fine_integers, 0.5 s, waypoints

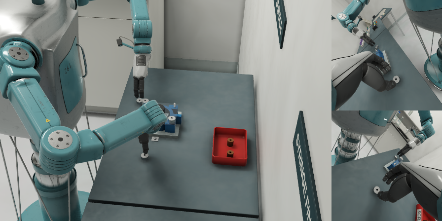R 399 -174 58, 0 0 -100, -25 97 0, 33, tips 15 22 124, 24 71 125, 6 71 125. L 334 121 56, 0 0 -100, -16 99 0, 33, tips 15 -23 124, 24 -71 126, 7 -71 125. Base. Camera 600 -1296 1062, -9 79 -61, 99 12 0
39933,-17352,5829,-3984,31118,34,3345,1502,2245,12423,2360,7060,12507,625,7120,12476,33436,12062,5647,2569,-31297,-33,3271,1542,-2313,12421,2422,-7079,12553,656,-7089,12505,0,0,0

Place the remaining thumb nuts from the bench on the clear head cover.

39906,-17544,1574,-4129,31108,-22,3337,1519,2253,12424,2359,7037,12507,623,7126,12473,33512,12116,1494,2688,-31283,-61,3322,1522,-2292,12421,2420,-7085,12551,678,-7100,12505,2,-1,1
